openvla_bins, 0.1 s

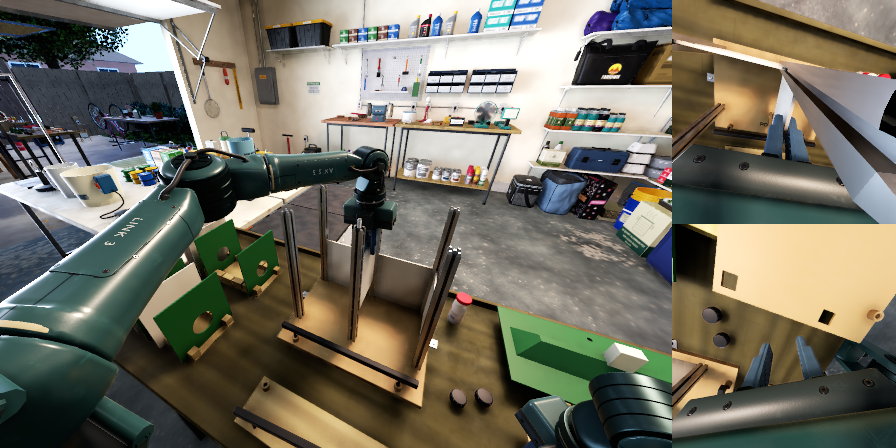R 279 355 306, 0 86 51, 14 51 -85, 34. L 84 60 551, 8 88 48, 91 14 -40, 6. Base. Head 19 31. Camera 571, 0 -86 -51

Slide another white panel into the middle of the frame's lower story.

128 128 128 128 128 128 79 128 140 135 128 128 128 47 128 128 128 128 128
